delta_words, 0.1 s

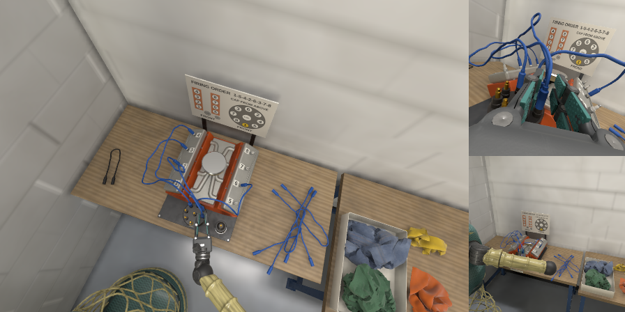R -79 1087 164, -7 -3 100, 100 0 7, 24. Base. Camera 1303, 6 91 40, 100 -6 0

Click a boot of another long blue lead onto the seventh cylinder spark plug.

R up 2 near 10 open 7 B500500500
